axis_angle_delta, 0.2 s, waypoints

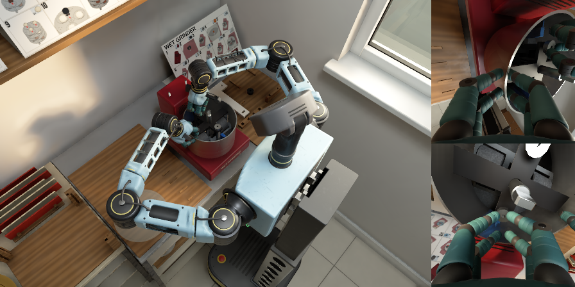R 477 -120 225, 8 2 -100, -25 97 0, 10, tips 19 -13 132, 19 13 131, -19 10 131, -19 -10 131. L 419 -10 212, -3 -46 -89, -7 -88 47, 0, tips 19 7 131, 19 -6 130, -19 -7 130, -19 7 130. Base. Camera -91 482 1311, 32 -41 -85, -78 -63 1

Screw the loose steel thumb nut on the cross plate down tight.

right position: 0.0 -0.3 -1.2; rotation: 0.04 -0.03 -1.00 7.6; gripper: 0.0; thumb: 0.0 0.9 -0.1; index: 0.0 -0.2 -0.1; middle: 0.0 -0.6 0.0; ring: 0.0 0.6 0.0
left position: 0.0 0.1 0.2; rotation: 0.42 -0.13 -0.90 0.5; thumb: 0.0 -2.1 -1.2; index: -0.1 2.5 -1.6; middle: -0.1 2.5 -1.4; ring: 0.0 -3.2 -2.4
base: 0.0 0.0 0.0
